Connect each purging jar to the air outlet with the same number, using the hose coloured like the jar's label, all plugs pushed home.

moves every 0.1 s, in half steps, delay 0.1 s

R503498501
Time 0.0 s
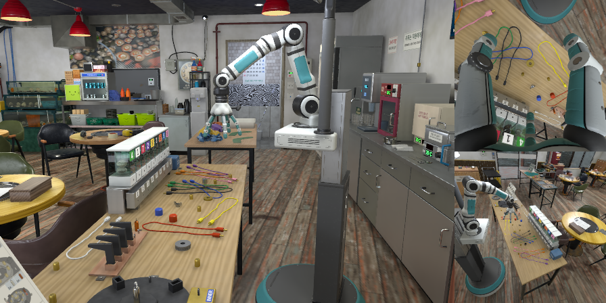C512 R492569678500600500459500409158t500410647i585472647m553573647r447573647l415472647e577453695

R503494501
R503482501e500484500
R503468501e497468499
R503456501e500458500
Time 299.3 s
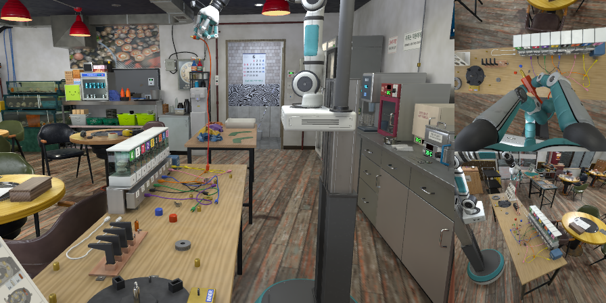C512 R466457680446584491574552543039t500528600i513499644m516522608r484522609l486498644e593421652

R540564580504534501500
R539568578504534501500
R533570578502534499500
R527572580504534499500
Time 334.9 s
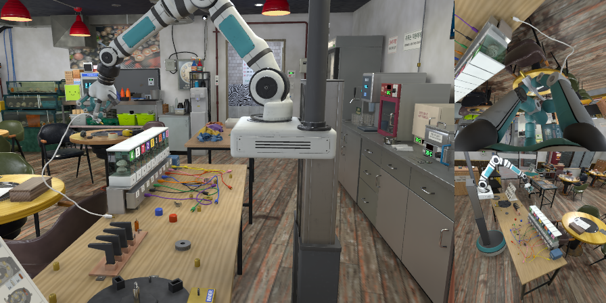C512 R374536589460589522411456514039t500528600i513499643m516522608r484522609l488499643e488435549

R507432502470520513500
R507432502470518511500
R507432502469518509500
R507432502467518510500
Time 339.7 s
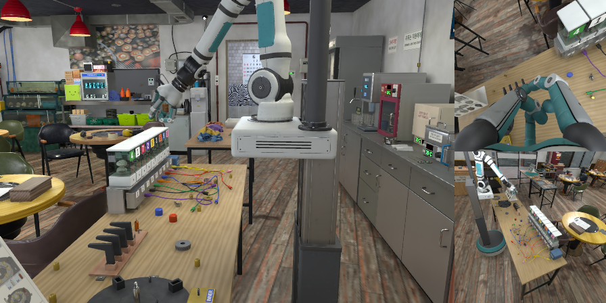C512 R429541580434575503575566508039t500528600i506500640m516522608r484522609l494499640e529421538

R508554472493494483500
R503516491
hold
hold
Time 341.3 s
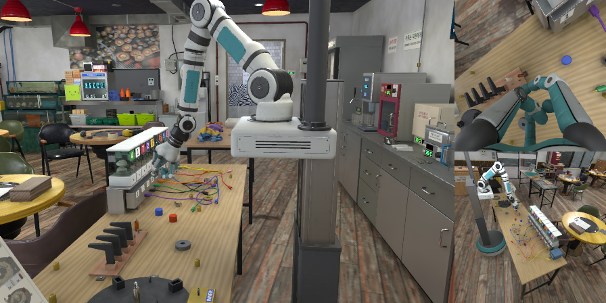C512 R426600595447584502584554496039t500528600i506500640m516522608r484522609l494499640e483450575

R480570579
R477570578
R475568576
R472570575
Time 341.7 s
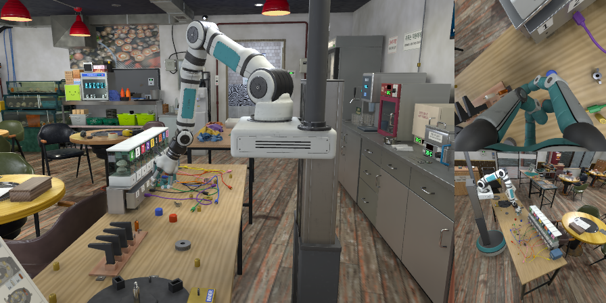C512 R421617613447585504584553494039t500528600i506500640m516522608r484522609l494499640e478467588

R469570572
R463566565
R459556550
R461544530
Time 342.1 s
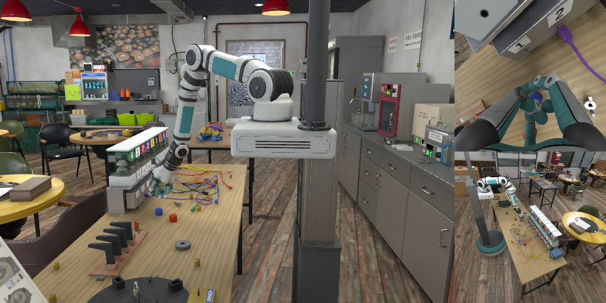C512 R412634630447585504584553494039t500528600i506500640m516522608r484522609l494499640e474490597

R475524514
hold
hold
hold
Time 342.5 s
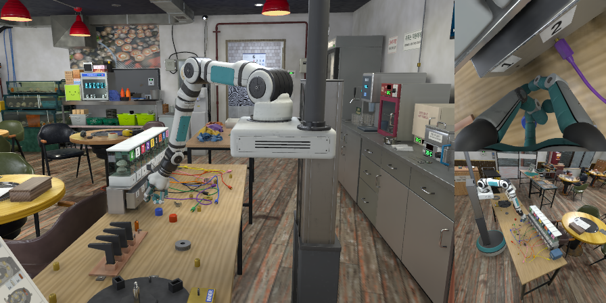C512 R408639633447585504584553494039t500528600i506500640m516522608r484522609l494499640e473495597

hold
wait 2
R499498498
hold
hold
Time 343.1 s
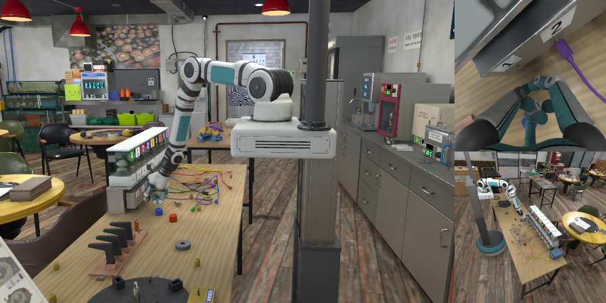C512 R407639633447585504584553494039t500528600i506500640m516522608r484522609l494499640e473495597

hold
Ri513494507l486495506
hold
hold
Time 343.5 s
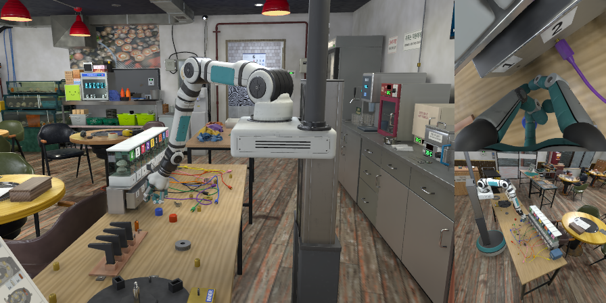C512 R407639633447585504584553494039t500528600i510498642m516522608r484522609l490497642e473495597

hold
hold
hold
hold
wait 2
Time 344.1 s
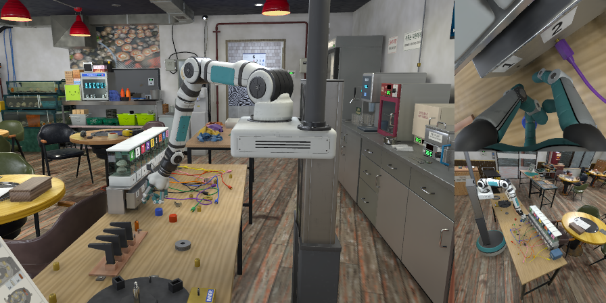C512 R407639633447585504584553494039t500528600i519494646m516522608r484522609l481494646e473495597

R510466493
R518432484
R521412473
R520410461
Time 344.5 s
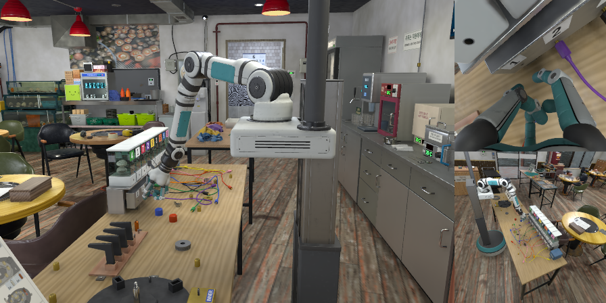C512 R409632632447585505584553494039t500528600i519494646m516522608r484522609l481494646e474488596

R509420447
R498438436
R484460425499492502500
R476476421499482504500
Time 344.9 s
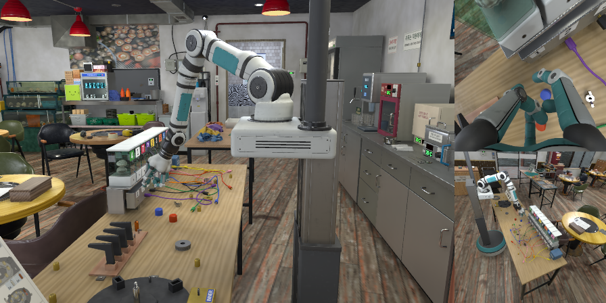C512 R411615621447584505584553494039t500528600i519494646m516522608r484522609l481494646e476470588

R469488424499474504500
R460492429500468506500
R449496436498464507500
R440496445498464507500
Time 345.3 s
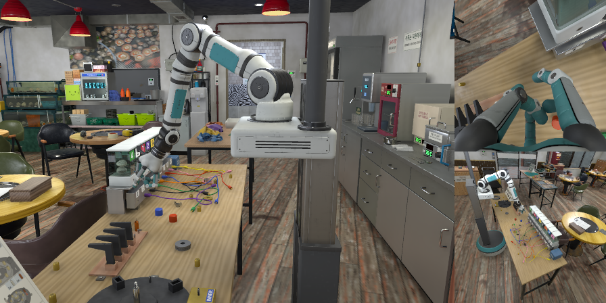C512 R403612604444583495582556509039t500528600i519494646m516522608r484522609l481494646e472467582

R433496457498464507500
R426496464496466507500
R421494465497476505500
R414492463499486502500
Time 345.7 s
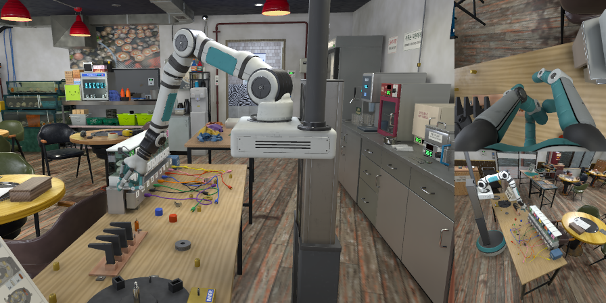C512 R388611594444580478574561529039t500528600i519494646m516522608r484522609l481494646e467473579

R409488461
R407486463
R408492471
R409498481
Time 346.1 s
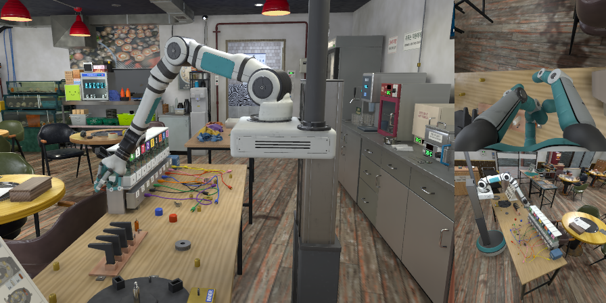C512 R365609584445579474572561533039t500528600i519494646m516522608r484522609l481494646e458483571

R418504491
R435506499
R467504502
R492500500
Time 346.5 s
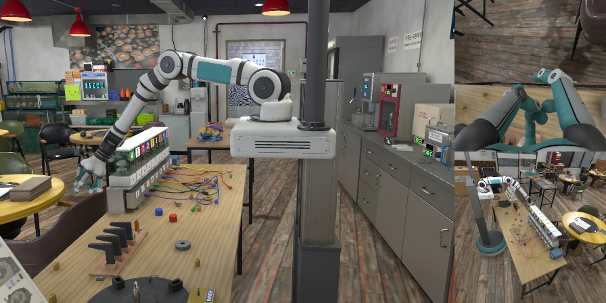C512 R350611583445579474572561533039t500528600i519494646m516522608r484522609l481494646e454492569

hold
hold
hold
hold
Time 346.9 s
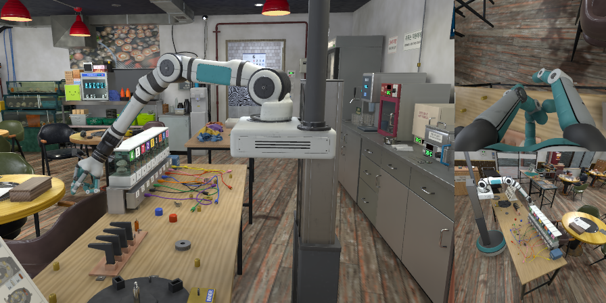C512 R349611583444579474572561533039t500528600i519494646m516522608r484522609l481494646e454494569

R502498501
hold
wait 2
R487498479499500504500
R472498456496500507500
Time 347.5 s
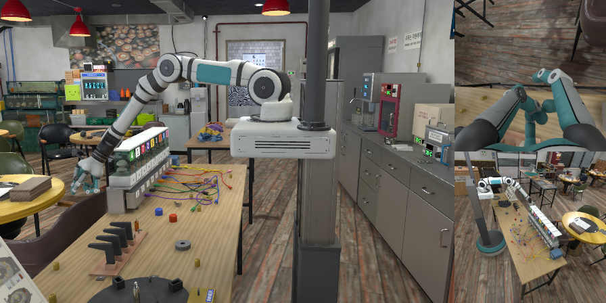C512 R348611583444579474571562533039t500528600i519494646m516522608r484522609l481494646e454494569

R467500445494498514500
R467500447493498519500
R471500450493500512500
R475496457497500505500
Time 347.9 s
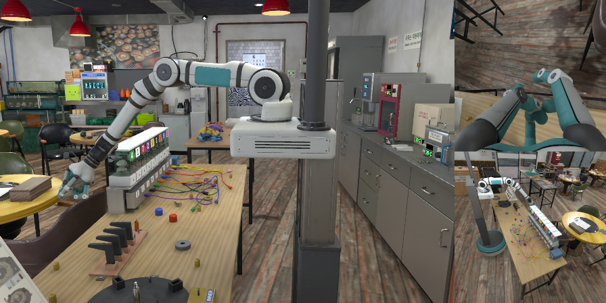C512 R339611570436571470564570530039t500528600i519494646m516522608r484522609l481494646e451498563

R486496473
hold
hold
hold
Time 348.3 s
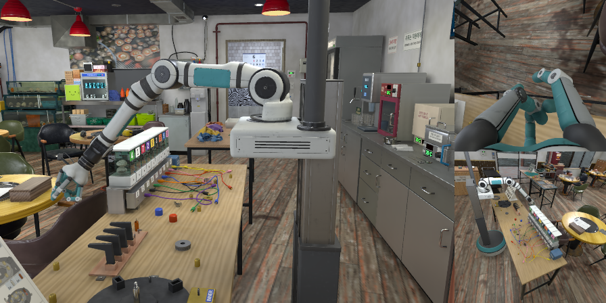C512 R337611566436571470564571530039t500528600i519494646m516522608r484522609l481494646e450499561

hold
R522494498503500495500
R541492496505500488500
R536490495509500481500
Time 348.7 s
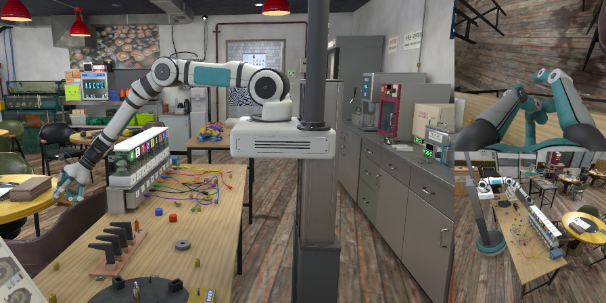C512 R341611566439574471567568531039t500528600i519494646m516522608r484522609l481494646e451494561

R520492496513500473500
R510494497514500471500
R508496498514500471500
R510494499514500469500
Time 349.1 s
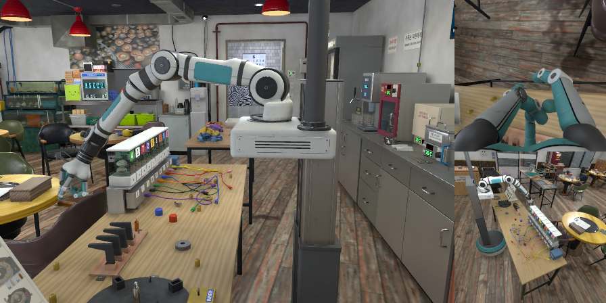C512 R345610565456587479579549537039t500528600i519494646m516522608r484522609l481494646e450492557

R515494500516500468500
R531492499513502475500
R543492498508502485500
R533492498504500493500
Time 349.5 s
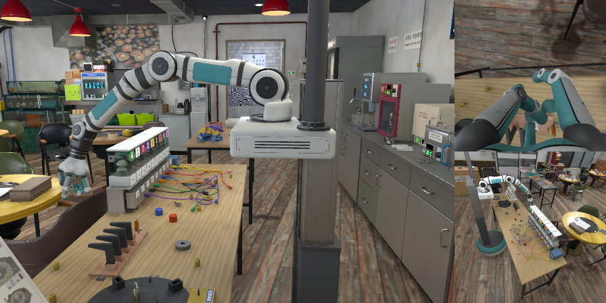C512 R351609565472595487586531540039t500528600i519494646m516522608r484522609l481494646e450490554

hold
hold
R502498501
hold
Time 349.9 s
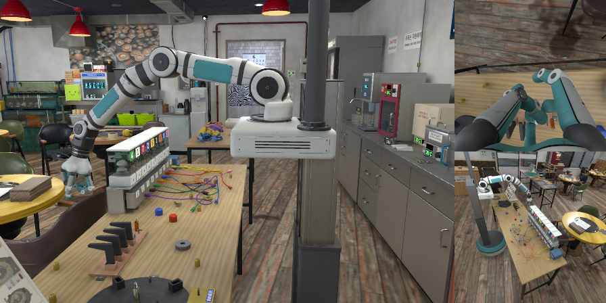C512 R352609565473596488587529541039t500528600i519494646m516522608r484522609l481494646e450489554

R507496502
R534488500500498500500
R565480499500494500500
R589472503499490498500
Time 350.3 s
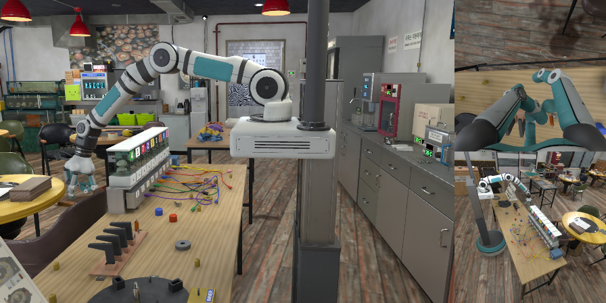C512 R357608565473596488586529542039t500528600i519494646m516522608r484522609l481494646e451486554

R602470507501484496500
R607470516503482495500
R607472524501482496500
R604474534501482496500
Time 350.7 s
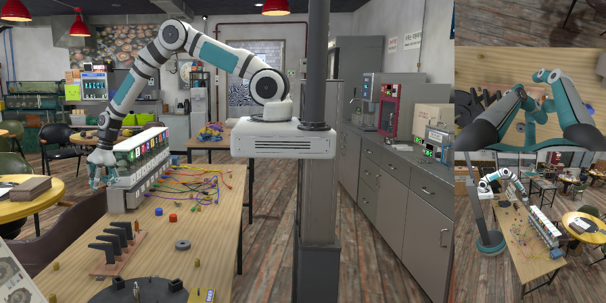C512 R379601567477596486581527552039t500528600i519494646m516522608r484522609l481494646e459468556

R601476543503482495500
R595480553503482495500
R589482561501480496500
R584484571501480498500
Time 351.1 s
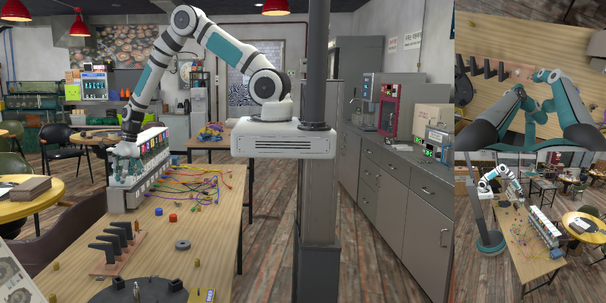C512 R402596579482597484573524564039t500528600i519494646m516522608r484522609l481494646e471455563

R580488578503482497500
R571490585503482495500
R566494589503482495500
R565494591503482497500
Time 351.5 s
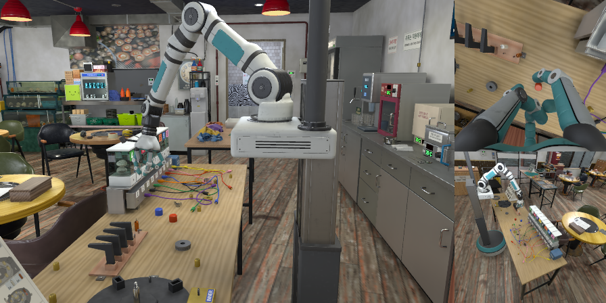C512 R418594597486598484564522574039t500528600i519494646m516522608r484522609l481494646e478452572

R566494589503482497500
R566496589505482496500
R568498586505482496500
R569496584504482499500
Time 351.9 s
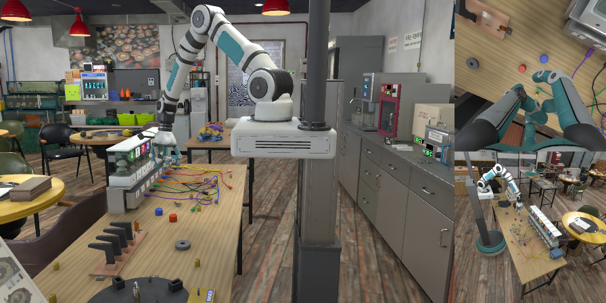C512 R433594617490598484553518583039t500528600i519494646m516522608r484522609l481494646e485453582

R571498583504484499500
R573498583505484496500
R573500583505482496500
R574500580504482499500
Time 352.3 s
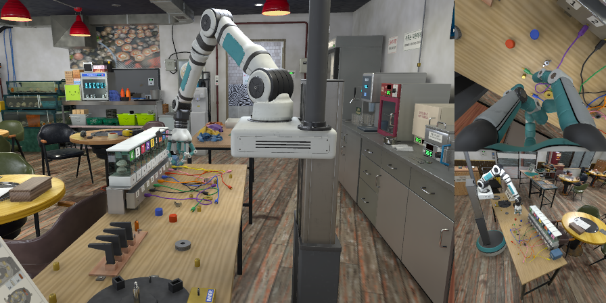C512 R449594636493599486542516590039t500528600i519494646m516522608r484522609l481494646e493455590

R576500580504482499500
R575500578505482496500
R577500577506482498500
R580502572504482499500
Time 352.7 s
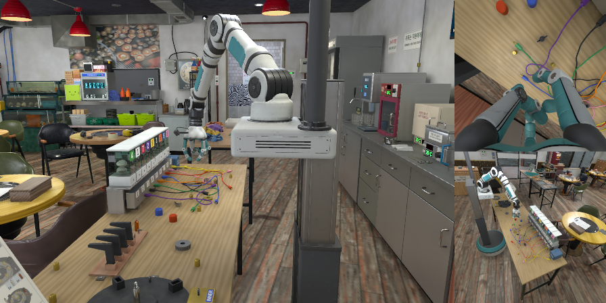C512 R463594651496599488530513594039t500528600i519494646m516522608r484522609l481494646e499457596

R585502568506482498500
R588502563506482498500
R593504558504482499500
R595504553504482499500
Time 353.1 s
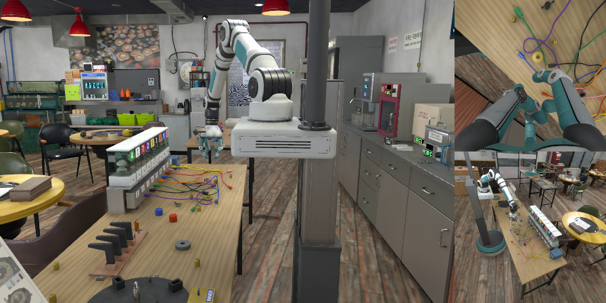C512 R485595668498599490515510598039t500528600i519494646m516522608r484522609l481494646e510462605

R598506548506482498500
R601506543506482498500
R603506538506482498500
R604506534504484501500
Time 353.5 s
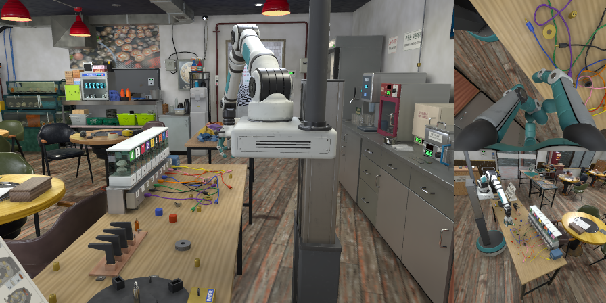C512 R507597679500600493501507600039t500528600i519494646m516522608r484522609l481494646e520465609

R605506529504484501500
R606508527504482499500
R606508525506482498500
R606508520506482498500
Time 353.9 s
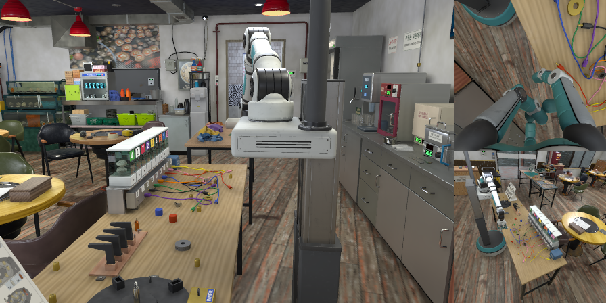C512 R527599685500600496490504599039t500528600i519494646m516522608r484522609l481494646e529467612

R608508518504482501500
R605506517504484501500
R600508512504486499500
R584506508502490499500
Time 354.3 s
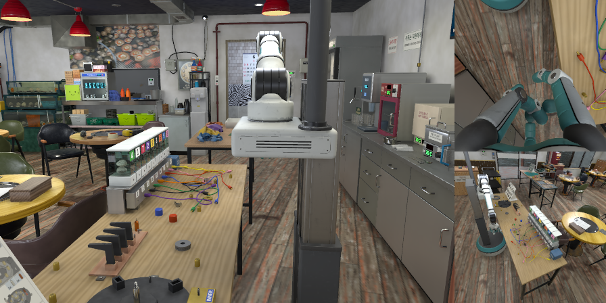C512 R551601689499600499477501597039t500528600i519494646m516522608r484522609l481494646e541470613

R566504505502496499500
R538502501
hold
R498498499
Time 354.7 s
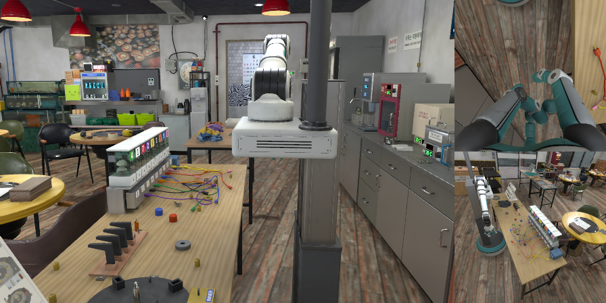C512 R563602690499600500474500597039t500528600i519494646m516522608r484522609l481494646e549473614

hold
hold
hold
R497498497
R494498495
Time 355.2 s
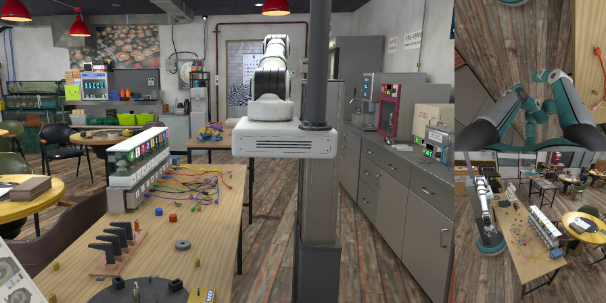C512 R563602690500600500474500597039t500528600i519494646m516522608r484522609l481494646e549474614

hold
hold
hold
B499498500
B495493500
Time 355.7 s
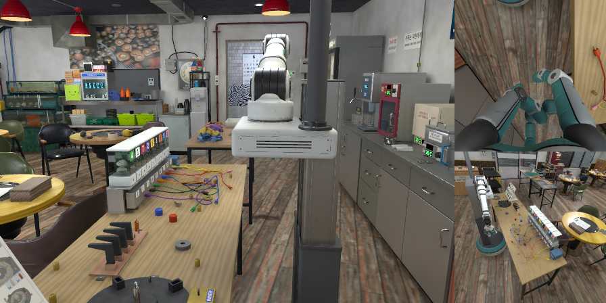C512 R562602690500600500474500597039t500528600i519494646m516522608r484522609l481494646e548473614

B488485500
R502500501 B482477500
B478470500
B476467500
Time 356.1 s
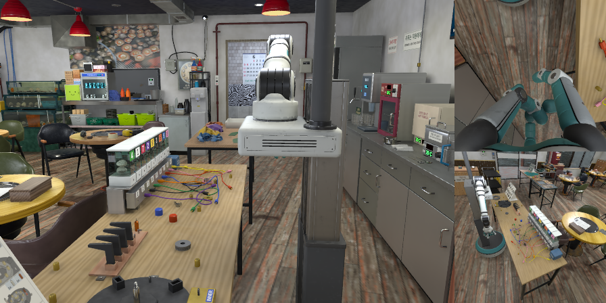C512 R569602697500600500474500597039t500528600i519494646m516522608r484522609l481494646e554473619

B476467500
B478470500
B481475501
B486481501
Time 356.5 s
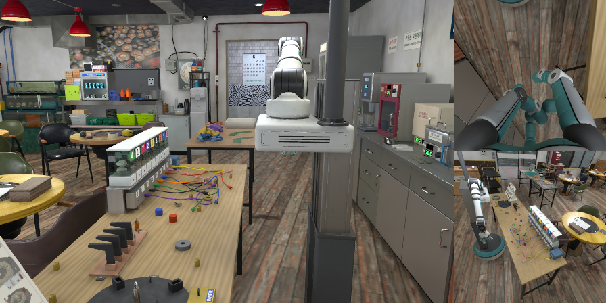C512 R582602711500600500474500597039t500528600i519494646m516522608r484522609l481494646e568473634

B492489500
hold
hold
hold
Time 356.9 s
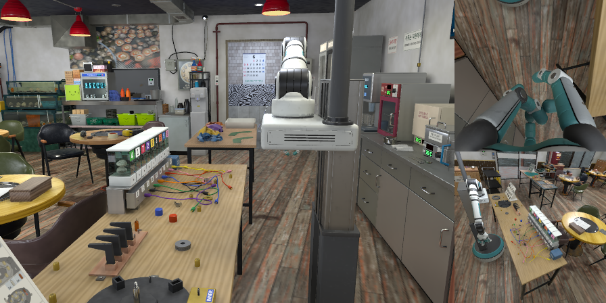C512 R584602713500600500474500597039t500528600i519494646m516522608r484522609l481494646e570473637

hold
hold
hold
hold
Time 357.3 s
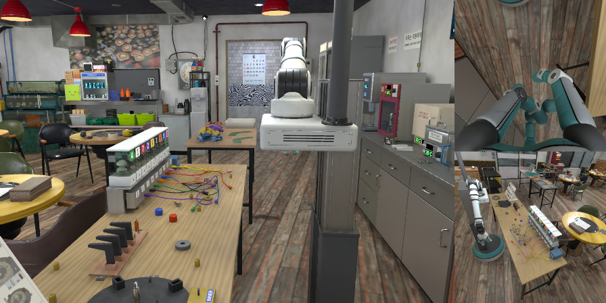C512 R584602714500600500474500597039t500528600i519494646m516522608r484522609l481494646e570473637

hold
hold
R499504498
R499510498e501514502
R499516498e500522500
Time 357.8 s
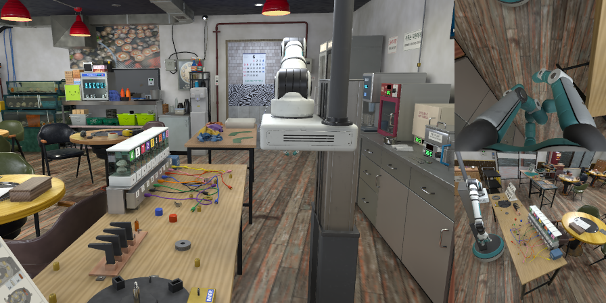C512 R584603713500600500474500597039t500528600i519494646m516522608r484522609l481494646e570474637

R498522499e500528500
R498528499e500532500
R499534498e500538500
R499540498e500544500
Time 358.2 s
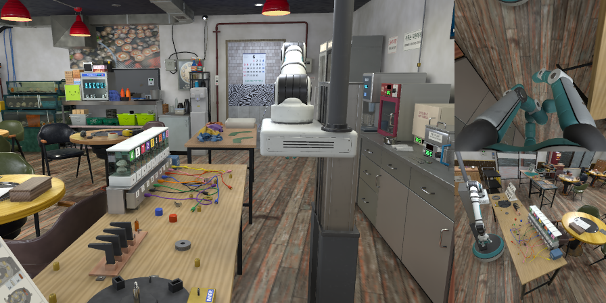C512 R584608714500600500474500597039t500528600i519494646m516522608r484522609l481494646e570479637

R499544498e501546502
R498550499e501548504
R499544498e501544502
R499540496e500542500
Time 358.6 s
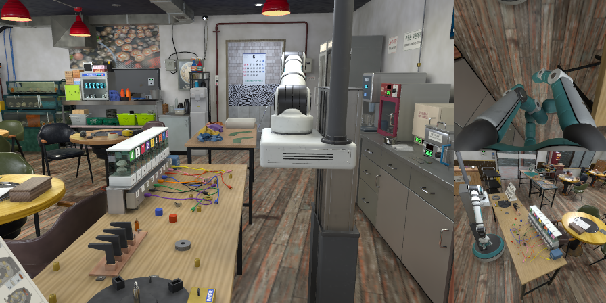C512 R584618714500600500474500597039t500528600i519494646m516522608r484522609l481494646e570489638

R499540496e500544500
R498542499e500546500
R498542499e501546502
R499538498e500542500
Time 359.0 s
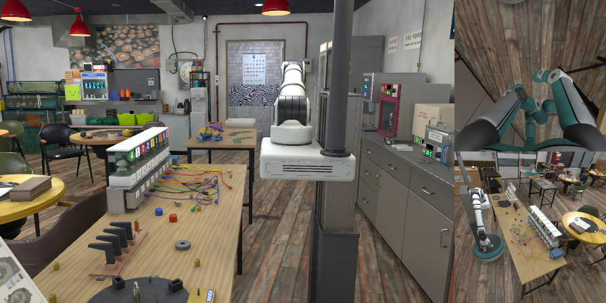C512 R584628713500600500474500597039t500528600i519494646m516522608r484522609l481494646e570499637

R499538498e500542500
R499540498e501544502
R499540498e501542502
R499534498e500538500
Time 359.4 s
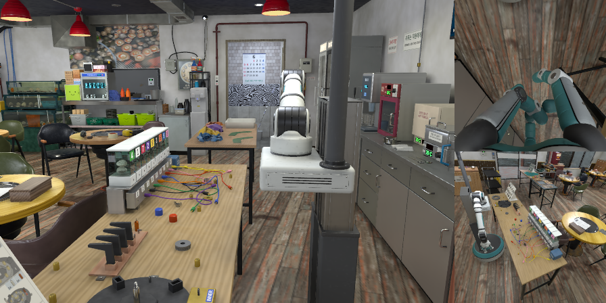C512 R584637713500600500474500597039t500528600i519494646m516522608r484522609l481494646e570508638

R499536498e500540500
R499538498e500542500
R498538499e500542500
R498540499e500544500
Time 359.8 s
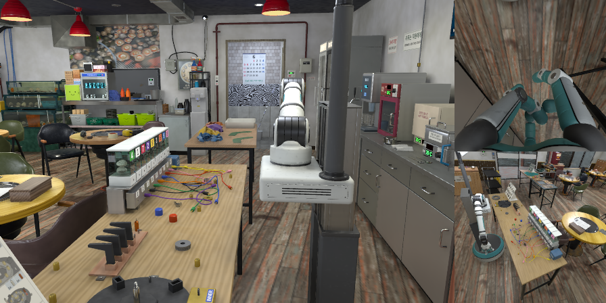C512 R584646713500600500474500597039t500528600i519494646m516522608r484522609l481494646e570516638

R499540498e500544500
R499542498e501544502
R499536498e500540500
R499538498e500542500
